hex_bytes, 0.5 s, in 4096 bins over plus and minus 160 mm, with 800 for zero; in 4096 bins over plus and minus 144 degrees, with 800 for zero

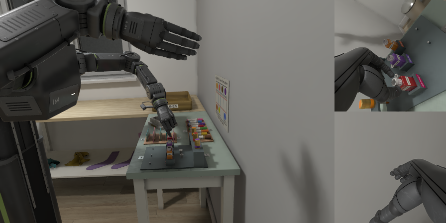R 27 -37 454, 74 20 64, 58 29 -76, 81, tips 13 -10 103, 18 89 104, 3 90 105, -11 90 102, -24 88 86. L -11 324 825, 30 95 1, -12 3 99, 11, tips 12 -22 104, 13 -56 105, 5 -37 62, -8 -34 55, -18 -33 49. Base. Camera 398, -2 27 96, 100 6 0

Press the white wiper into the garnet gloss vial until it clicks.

8008008008008008000008008008008008008008008008008008008008008008007D47607957EC8C7806DB6800800800800800800800800800800800800800800800800800800
